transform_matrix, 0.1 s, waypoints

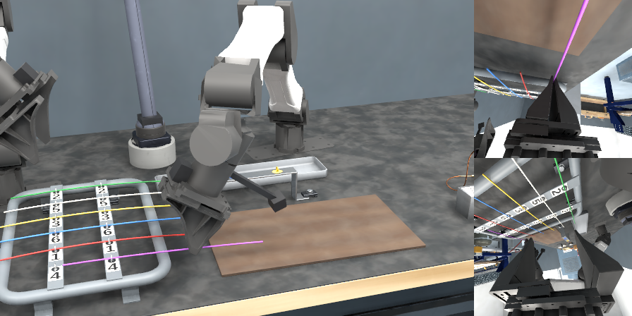R 198 -241 993, 16 61 -77, -94 34 7, 75. L 446 -48 891, -7 -54 -84, 99 -13 0, 2. Camera 1214 -282 1377, -86 34 -39, 37 93 -2
right matrix: -0.302 -0.940 0.161 0.198 -0.717 0.335 0.612 -0.241 -0.628 0.070 -0.775 0.993; gripper: 0.075
left matrix: 0.106 0.992 -0.071 0.446 0.833 -0.128 -0.538 -0.048 -0.542 -0.002 -0.840 0.891; gripper: 0.002

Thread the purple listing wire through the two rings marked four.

right matrix: -0.305 -0.939 0.158 0.198 -0.719 0.336 0.609 -0.241 -0.625 0.072 -0.777 0.992
left matrix: 0.107 0.992 -0.071 0.443 0.833 -0.128 -0.538 -0.065 -0.542 -0.002 -0.840 0.892; gripper: 0.001
